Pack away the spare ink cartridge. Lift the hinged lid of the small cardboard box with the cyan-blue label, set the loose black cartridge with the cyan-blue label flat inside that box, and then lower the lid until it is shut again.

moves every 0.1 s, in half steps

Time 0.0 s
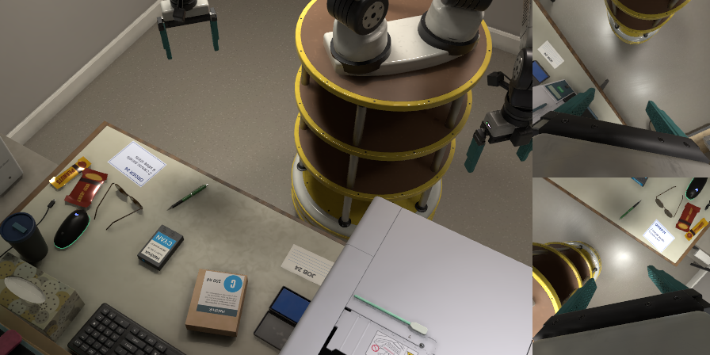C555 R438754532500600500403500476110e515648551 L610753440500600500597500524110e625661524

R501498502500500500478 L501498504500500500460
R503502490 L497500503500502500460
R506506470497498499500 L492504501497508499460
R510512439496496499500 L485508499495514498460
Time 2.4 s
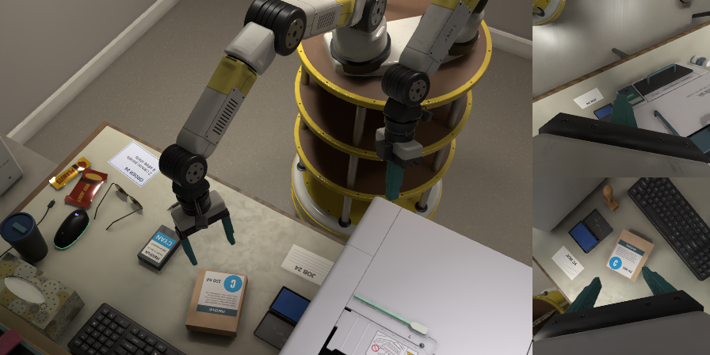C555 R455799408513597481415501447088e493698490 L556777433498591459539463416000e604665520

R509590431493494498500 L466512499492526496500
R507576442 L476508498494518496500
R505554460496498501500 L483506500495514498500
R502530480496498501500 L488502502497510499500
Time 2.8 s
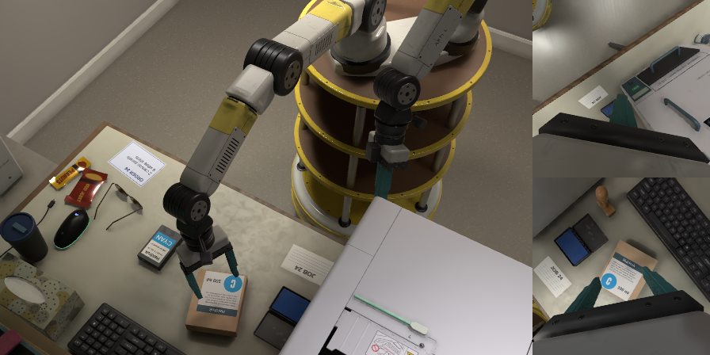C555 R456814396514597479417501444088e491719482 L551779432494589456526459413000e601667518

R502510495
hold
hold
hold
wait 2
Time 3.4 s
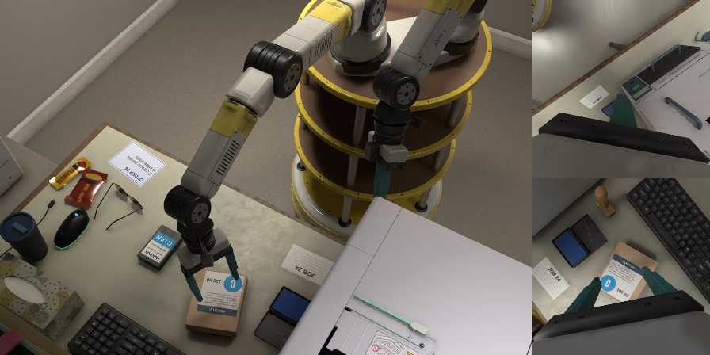C555 R456815396514597478417500444088e491720482 L551779432494590456526459413000e601667518

R501494504 L504498505
R502494506
hold
hold
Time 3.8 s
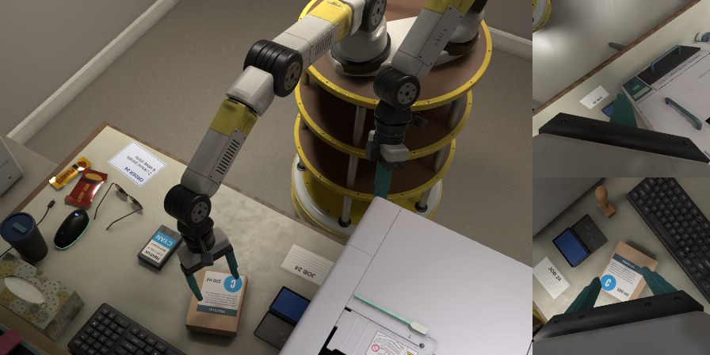C555 R456814396514597478417500444088e491720482 L551779432494590456526459413000e601667518

R501500504
R501510504
R503524503
R504542505
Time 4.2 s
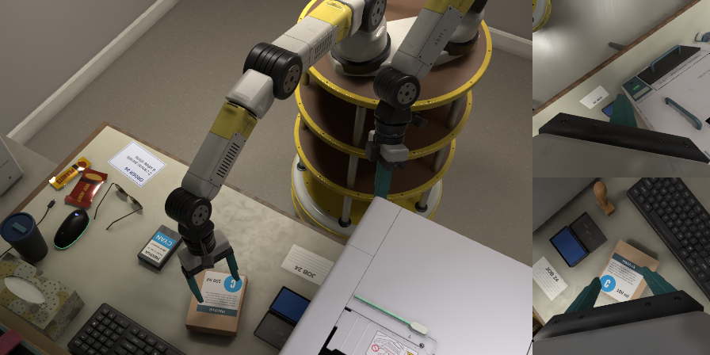C555 R456819396514597479417500444088e491721481 L551779432494590456526459413000e601667518

R505554507
R503548508
R504534505
R503522503
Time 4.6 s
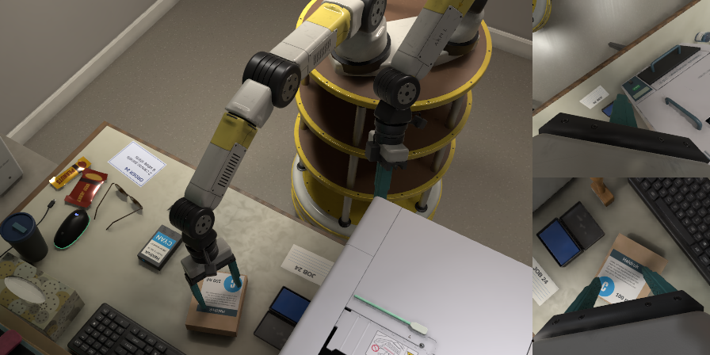C555 R457828397514597479417500444088e490727481 L551779432494590456526459413000e601667518

R504518505
R505510515500506500500
R513500529500514500500 L501498502
R520496544500520500500 L494502500498504501500
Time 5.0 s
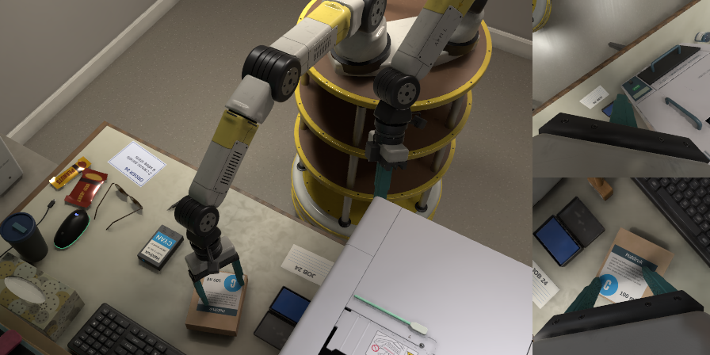C555 R459831401513597478413500450088e490723481 L551779432494589456526459413000e601667518

R524496551500524500500 L483510495497508499500
R524496555500524500500 L467522491494516496500
R524498557500524500500 L452532485492526494500
R524498557500526500500 L442540480492530494500
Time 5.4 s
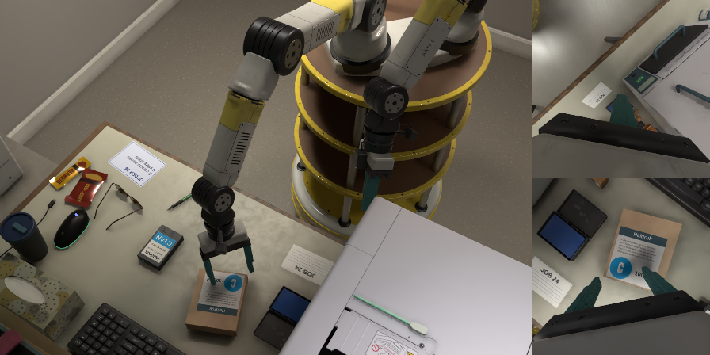C555 R464831413508596475406500467088e492707486 L542785429490588453511454412000e597671515

R526496555500524500500 L435544478492532494500
R524496555502524499500 L433544479490534495500
R523498553502524499500 L435544478490534495500
R522498545500520500500 L435544478490534495500
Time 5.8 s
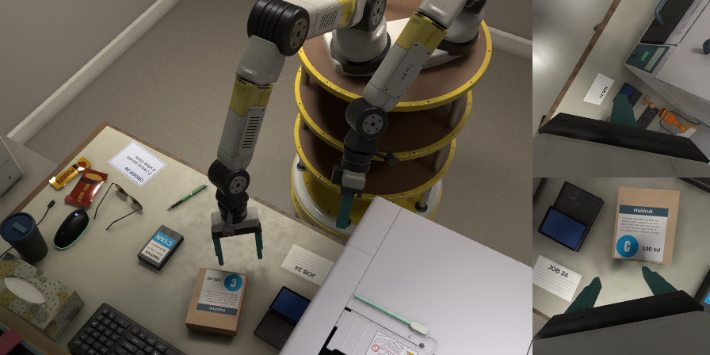C555 R468831424504597474401500485088e495697489 L528795424482586452487449415000e590681508

R517496536500516500500 L433544479490534495500
R510480522 L431544480490534495500
R502466512503500501460 L433544479489534493500
R497468522505484507460 L436546480490532495500
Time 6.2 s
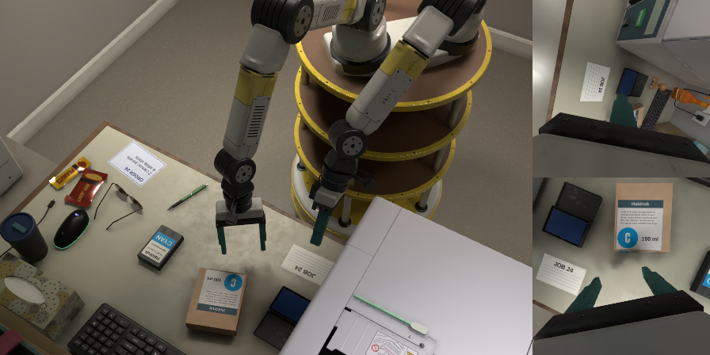C555 R470826428502597475401499488088e497691492 L513805419474583451464445425000e584695501

R494480542509468514460 L435548485490530495500
R490490563514452523500 L439550494492526496500
R488498574518440527473 L441554506493520498500
R486502579519438529500 L449556518496512499500
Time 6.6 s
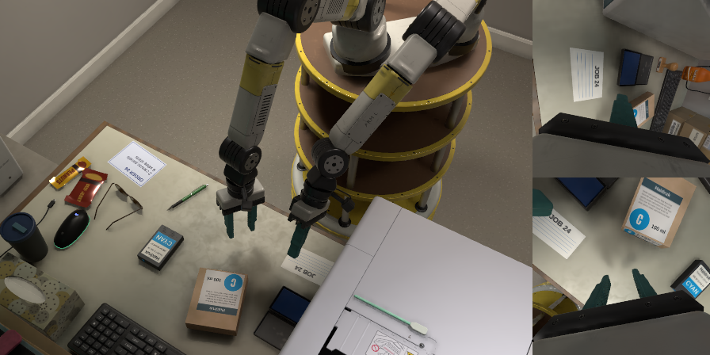C555 R467825442493598484414486451048e500685494 L499817418468582453450443435000e578710497

R485504577518440527500 L454556527
R490506563516450522500 L470548523
R494512542512464517500 L480538520
R498518524506482511500 L488532513
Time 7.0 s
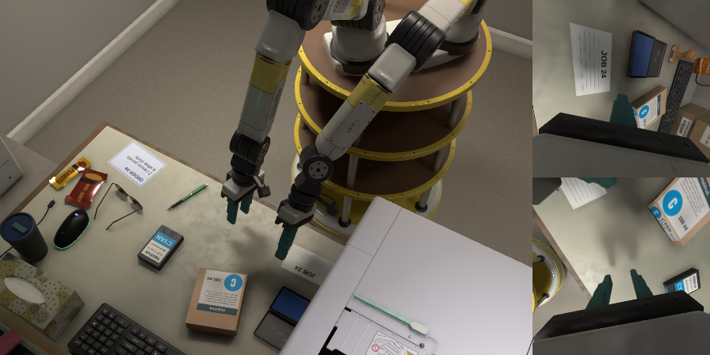C555 R465827453482598490437481424040e505683493 L493828422468582453449443436000e570718499

R498522511 L493530509
R499514504 L494524508
R501502502500500500500 L498520507
L501508502
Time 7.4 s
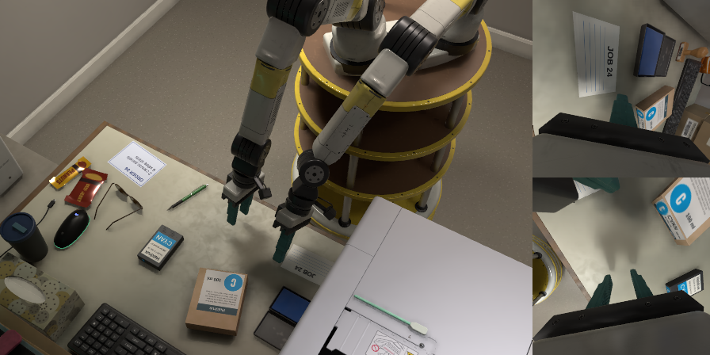C555 R465830454482598490438480424040e505685491 L492833423468582453449443436000e566722500

L501500502
hold
hold
R495486485499502496540 L506494500
R489472464497506491540e481502511 L514486493
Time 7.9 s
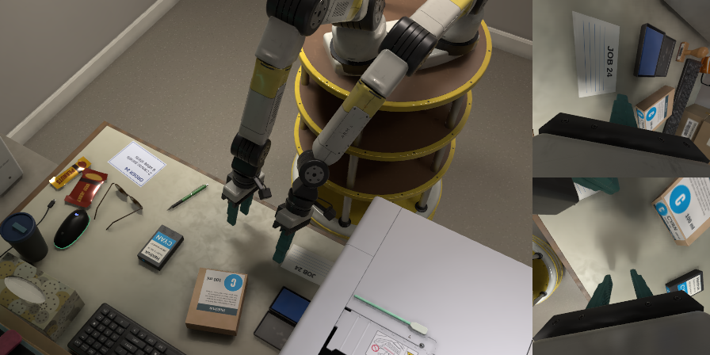C555 R464829452483598490437481424040e504685492 L492833423468582453449443436000e567722500

R483460434494512483540e468510511 L524476485
R482458407492516477540 L534466477
R482470390491518475529 L538464476
R486486382491518475500 L536466477
